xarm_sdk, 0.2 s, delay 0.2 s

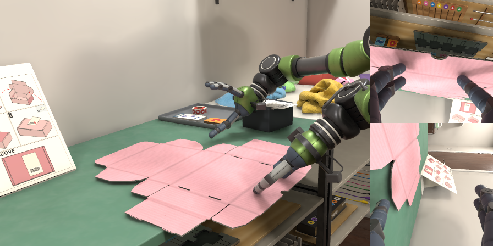R 621 -173 918, 51 86 -7, -8 13 99, 126, tips 0 -75 146, 12 74 147, -12 74 147. L 377 54 839, 68 -19 -71, 19 98 -8, 79, tips 0 49 146, 12 -47 147, -12 -47 147. Base. Camera 113 851 1189, 49 -83 -26, -87 -49 -6
right.set_servo_cartesian([620.9, -173.1, 917.9, 94.1, 7.9, 150.1])
right.set_gripper_position(850)
right.move_thumb(0.0, -74.9, 145.7)
right.move_index(11.5, 74.0, 146.7)
right.move_middle(-11.5, 74.0, 146.7)
left.set_servo_cartesian([376.6, 54.1, 838.7, -173.3, 44.5, 173.9])
left.set_gripper_position(533)
left.move_thumb(0.0, 49.0, 145.7)
left.move_index(11.5, -47.1, 146.8)
left.move_middle(-11.5, -47.1, 146.8)
base.move(0.0, 0.0, 0.0)

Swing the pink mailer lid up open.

right.set_servo_cartesian([621.4, -173.4, 917.5, 94.1, 7.9, 150.1])
right.move_thumb(0.0, -74.8, 145.8)
right.move_index(11.5, 73.9, 146.8)
right.move_middle(-11.5, 73.9, 146.8)
left.set_servo_cartesian([376.6, 53.5, 824.1, -173.1, 44.0, 174.0])
left.move_index(11.5, -47.0, 146.8)
left.move_middle(-11.5, -47.0, 146.8)
